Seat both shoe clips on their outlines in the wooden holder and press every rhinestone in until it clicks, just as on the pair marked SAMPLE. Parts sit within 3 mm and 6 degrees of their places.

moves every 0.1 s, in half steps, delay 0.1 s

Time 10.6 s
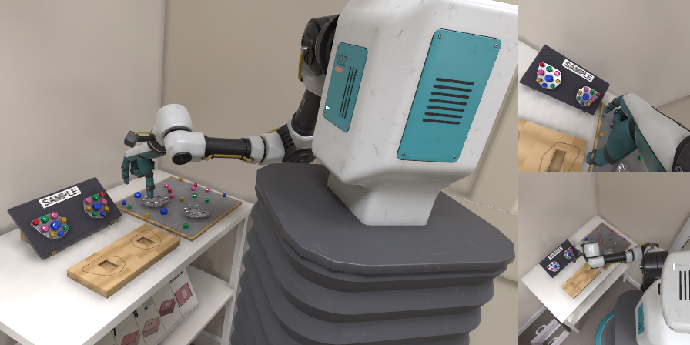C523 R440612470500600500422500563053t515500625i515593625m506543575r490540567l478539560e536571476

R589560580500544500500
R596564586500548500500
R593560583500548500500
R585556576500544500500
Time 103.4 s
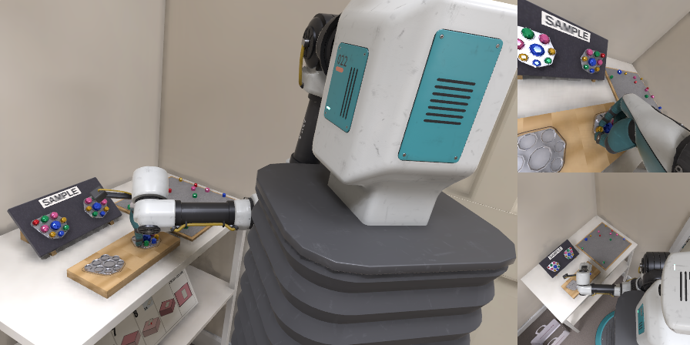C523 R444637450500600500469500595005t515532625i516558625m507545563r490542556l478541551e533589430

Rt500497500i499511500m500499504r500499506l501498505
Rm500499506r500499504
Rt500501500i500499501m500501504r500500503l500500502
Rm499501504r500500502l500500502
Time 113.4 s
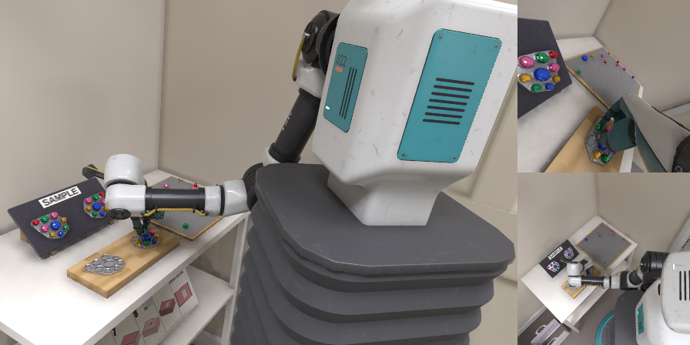C523 R444636460500600500529500596003t515535624i516561625m507545563r490543556l478541551e517586435

R504504498
R504502498
R502502499
hold
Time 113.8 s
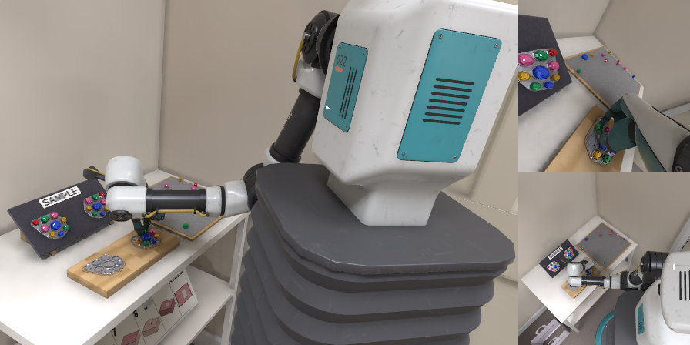C523 R444637460500600500529500596003t515535624i516561625m507545563r490543556l478541551e517586435

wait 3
Rt502511497
hold
hold
Rt501506498i500494498
Rt500500499i500499500
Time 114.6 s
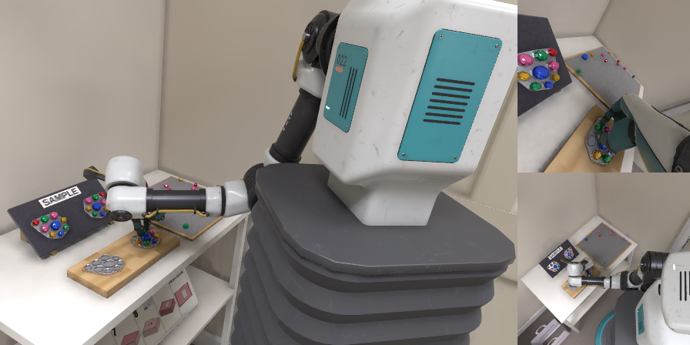C523 R444637460500600500529500596003t515535624i516561625m507545563r490543556l478541551e517586435

Rt500498500i500502500
Rt500496500i500505500
Rt500493500i500508500m500500502r500499502l500499501
Rt500493500i499509501m500498506r501496503l501497503
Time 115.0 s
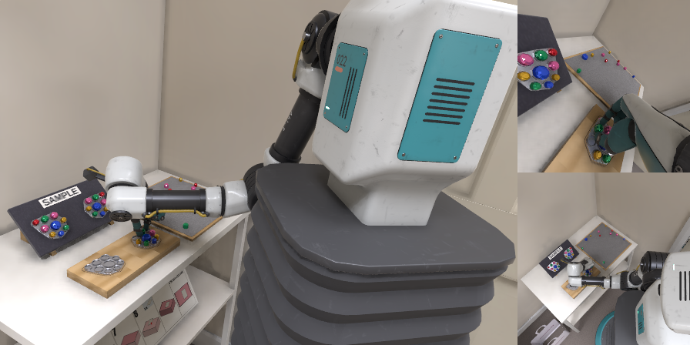C523 R444637460500600500529500596007t515531624i516562625m507545563r490543556l478541551e517586435

Rt500494500i499505501m500499504r500499505l501498505
R501498497i499500500m500500506r500499504
Rt501497500m500500503r500501505l500500502
Ri500498500l500500502
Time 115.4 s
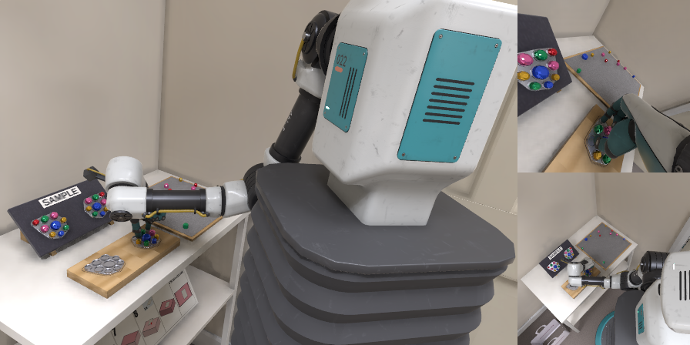C523 R444637460500600500529500596015t515526624i515569626m507544569r490541561l479539556e517586435

Rm500500502r500500503
Rl501500502
Rt500499501m500500502r500500502
R499494498t500502501i500497500m500500503r500499502l500500502
R501480497t500503500i501494499m500500502r500499501
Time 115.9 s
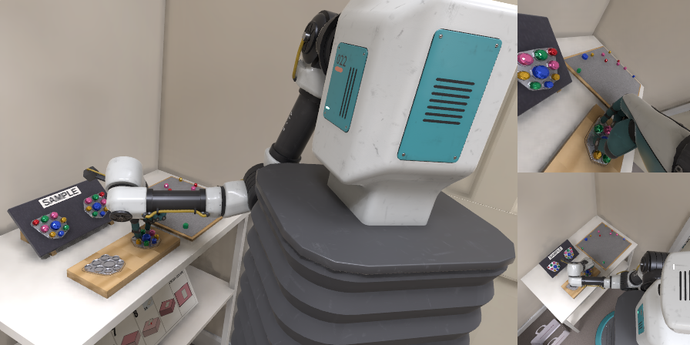C523 R444637460500600500529500596016t515525624i515568626m507544572r490541565l479539558e518586435

R501464502501498502500t500508498i501489497m500500499r500500498l500501499
R501462513501492502500t500502500i500501500m499500501r499500500l500500501
R502472528500484500500i499504501r500500501
R504486551500472500500r500500501
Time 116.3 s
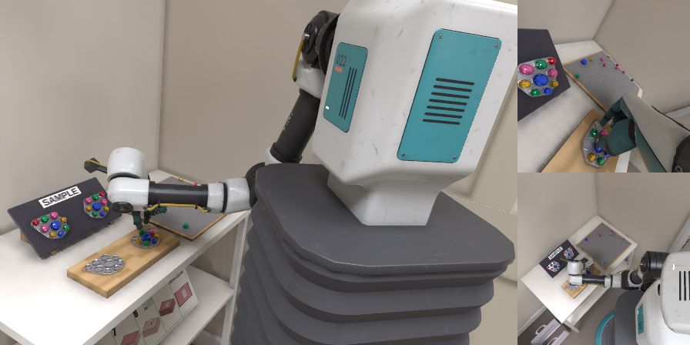C523 R444632462500600500526500597008t515530624i516562625m506544574r490540565l478539559e518586436

R506494576500458500500l501500500
R507498602500444500500
R508496619500434500500
R507494626501430502500
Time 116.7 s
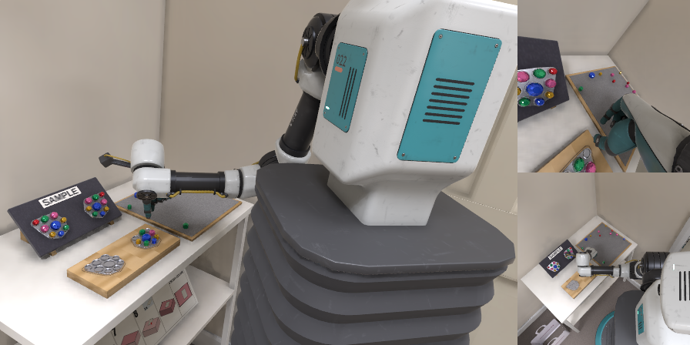C523 R445631478500600500495500600011t515528625i515565625m506544575r490540566l479539560e526584452

R508494624501430502500
R506496620501430502500
R507496618500432500500
R507496618500432500500
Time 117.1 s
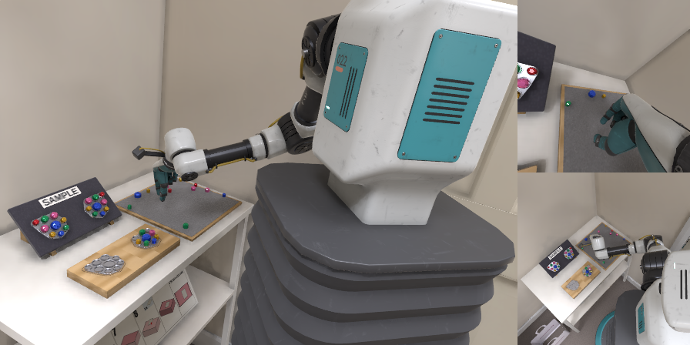C523 R446631504500600500449500586011t515528625i515565625m506544575r490540566l479539560e537564484

R506496614500434500500
R504500599498444501500
R502504582499456503500
R503510556501470502500
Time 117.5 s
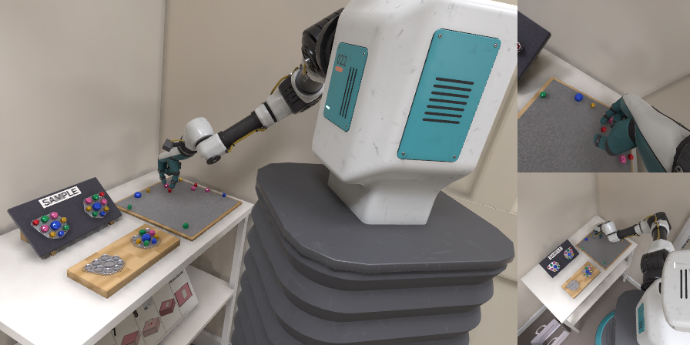C523 R447632525501600499418501557011t515528625i515565625m506544575r490540566l479539560e536541500

R502516534501482502500
R503518516501490502500
R501516508
R501508502502498499500
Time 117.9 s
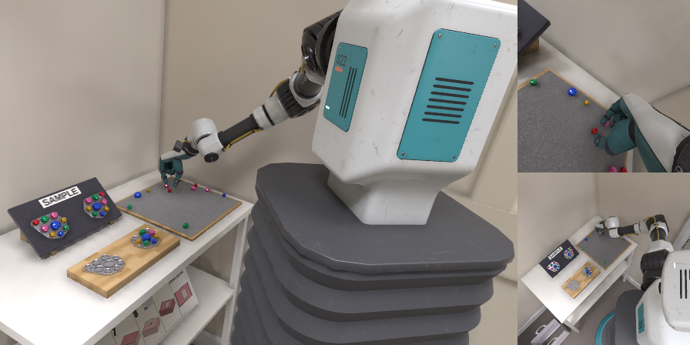C523 R447636532500600499411500546011t515528625i515565625m506544575r490540566l479539560e535544499

R501502497
hold
hold
hold
hold
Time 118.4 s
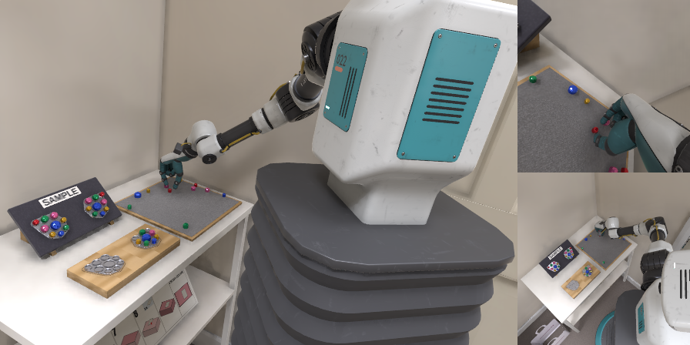C523 R448637532500600500411500546011t515528625i515565625m506544575r490540566l479539560e535547497

hold
R502494495
hold
R500494496
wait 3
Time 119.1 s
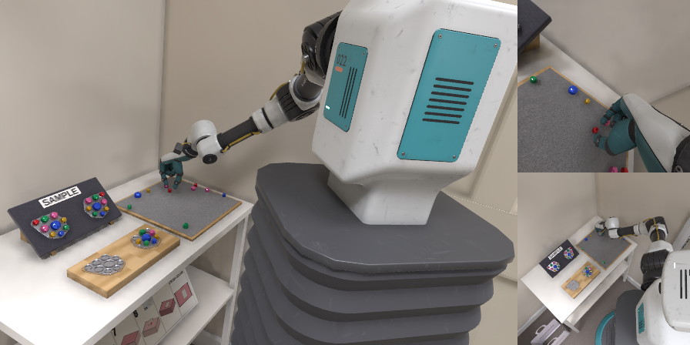C523 R447637532500600500411500546011t515528625i515565625m506544575r490540566l479539560e535546498

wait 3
R500506496
R500516496
R500518496
R500512496
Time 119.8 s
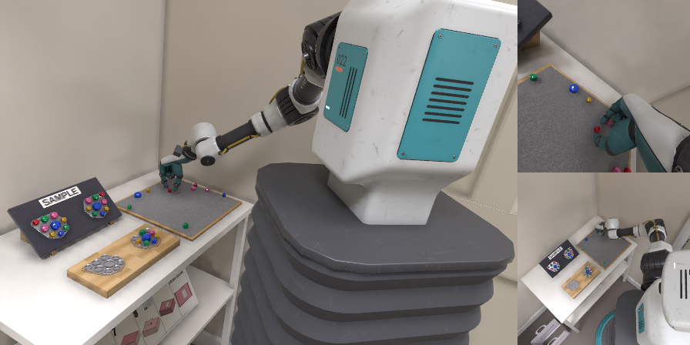C523 R447639532500600500411500546011t515528625i515565625m506544575r490540566l479539560e534549496

R500504496
hold
hold
Rt500506500i501495500
hold
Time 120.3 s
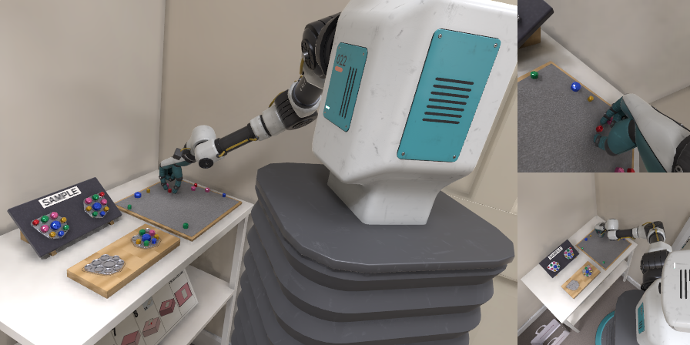C523 R447641532500600500411500546011t515528625i515565625m506544575r490540566l479539560e534551494

Rt500506500i501494500
Rt500505500i500495500
Rt500505500i500495500
Rt500503499i500497499
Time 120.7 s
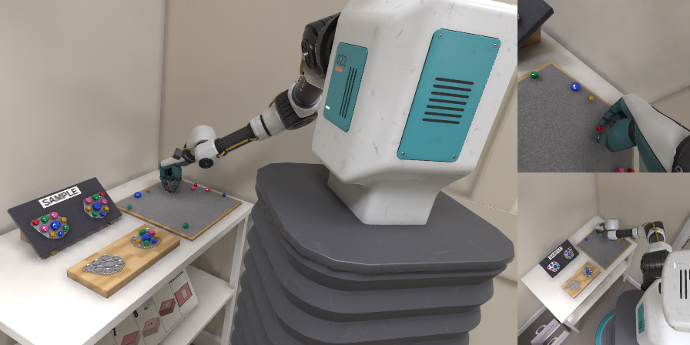C523 R447641532500600500411500546002t515534625i516559626m506544575r490540566l479539560e534551494

Rt501507497i501493497m500500498r500500498l500500499
Rt501511496i502489496m501500497r500500497l500500497
Rt501512496i502489496r500500497l501500497
Ri502489496m500500497r500500497
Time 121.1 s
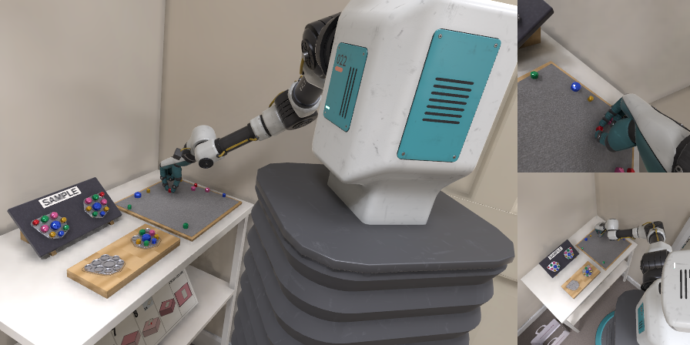C523 R447641532500600500411500546000t515535624i516558625m506544573r490540564l479539558e534551494

Rm500500497r500500497l501501497
Rm500500497r500500497
Rm500500497r500500497l500500498
Rm500500497r500501497l500500498
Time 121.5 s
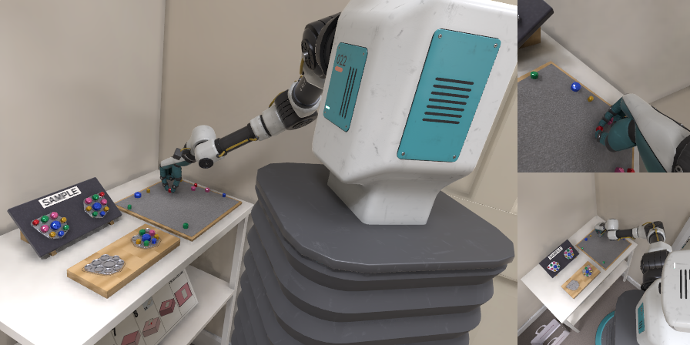C523 R447641532500600500411500546000t515536624i516558625m506544569r490540561l479540555e534551494

R501492497
R501484497m500500497r500501498l500501498
R501474493
R500468487501498502500t502512496m500500497r499501498l500501499
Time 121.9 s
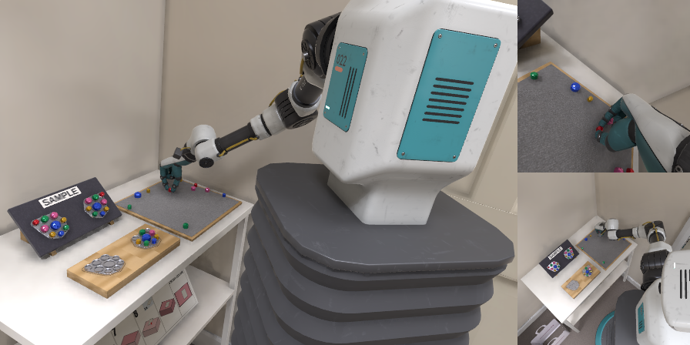C523 R447640532500600500411500546000t515536624i516557625m507544567r490541558l479540553e534550495

R499464474501494502500
R501464458500490500500
R500468432499484498500
R499474402499478498500
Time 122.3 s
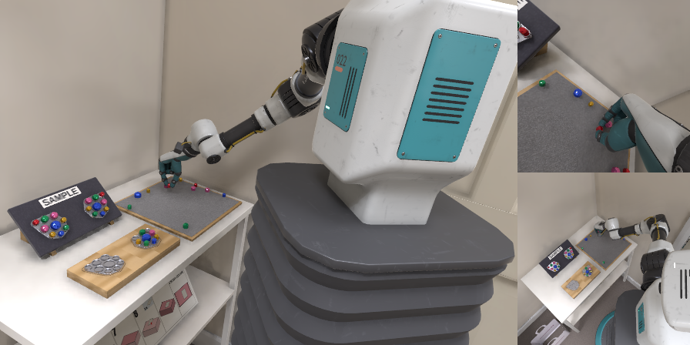C523 R447634528499600500410499543000t515536624i516558625m507544563r490542556l478541551e536542500

R498480376500472500500m500501499r500501499l500501499
R498488360500470500500
R499494353498468501500
R499496353497466499500
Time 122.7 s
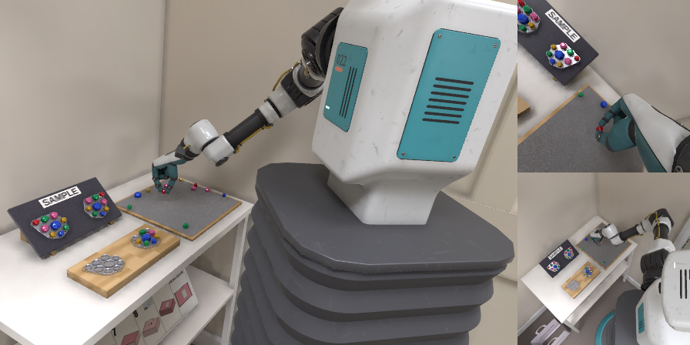C523 R447631505500600501404499526000t515536624i516558625m507545563r490542556l478542551e538538502

R497496358500466500500
R495496368500470500500
R497498392500476500500
R498498418499482498500
